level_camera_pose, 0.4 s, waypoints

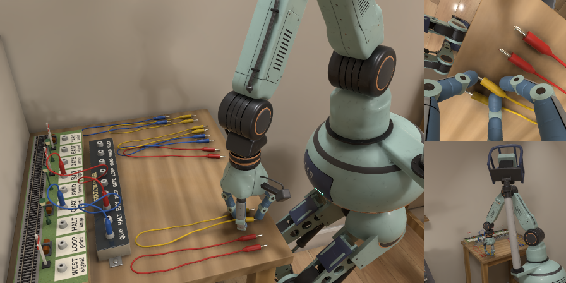R 69 596 610, 4 100 1, -95 4 -30, 27, tips 0 -34 146, 13 7 147, -13 7 147. Base. Camera 612, 0 55 83, 100 0 0
R517649402504600501405504470027t500500500i500500500m500500500 B500500500

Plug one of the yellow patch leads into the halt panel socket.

R517649402504600501405504470026t500499500i499499500m501499500
